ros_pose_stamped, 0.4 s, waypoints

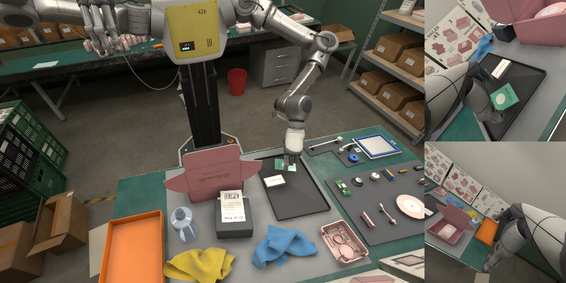R 510 -236 560, 0 0 -100, 100 0 0, 104, tips 9 -10 133, 25 112 135, 7 113 135, -11 113 131. L 628 258 37, 0 0 -100, -91 41 0, 46, tips 12 -8 133, 16 -93 135, 7 -47 81, -11 -44 72. Base. Camera 1095 -90 733, -69 7 -72, 20 98 -9
right_pose: {position: {x: 0.5103, y: -0.2360, z: 0.5602}, orientation: {x: -0.707, y: -0.707, z: 0.001, w: 0.001}}
right_gripper: {position: 0.1037}
right_thumb: {thumb_x: 0.0088, thumb_y: -0.0100, thumb_z: 0.1331}
right_index: {index_x: 0.0249, index_y: 0.1123, index_z: 0.1349}
right_middle: {middle_x: 0.0065, middle_y: 0.1127, middle_z: 0.1353}
right_ring: {ring_x: -0.0114, ring_y: 0.1131, ring_z: 0.1313}
left_pose: {position: {x: 0.6277, y: 0.2581, z: 0.0375}, orientation: {x: 0.545, y: -0.838, z: -0.001, w: 0.001}}
left_gripper: {position: 0.0456}
left_thumb: {thumb_x: 0.0118, thumb_y: -0.0083, thumb_z: 0.1329}
left_index: {index_x: 0.0164, index_y: -0.0932, index_z: 0.1347}
left_middle: {middle_x: 0.0069, middle_y: -0.0471, middle_z: 0.0807}
left_ring: {ring_x: -0.0109, ring_y: -0.0435, ring_z: 0.0715}
base: {forward: 0.0000, left: 0.0000, turn_left: 0.000}

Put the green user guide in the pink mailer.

right_pose: {position: {x: 0.5099, y: -0.2363, z: 0.5603}, orientation: {x: -0.707, y: -0.707, z: 0.001, w: 0.001}}
left_pose: {position: {x: 0.6263, y: 0.2572, z: 0.0120}, orientation: {x: 0.545, y: -0.838, z: -0.001, w: 0.001}}
left_gripper: {position: 0.0455}
left_thumb: {thumb_x: 0.0115, thumb_y: -0.0092, thumb_z: 0.1334}
left_index: {index_x: 0.0164, index_y: -0.0933, index_z: 0.1347}
left_middle: {middle_x: 0.0069, middle_y: -0.0472, middle_z: 0.0800}
left_ring: {ring_x: -0.0102, ring_y: -0.0435, ring_z: 0.0711}
base: {forward: -0.0001, left: 0.0000, turn_left: 0.000}
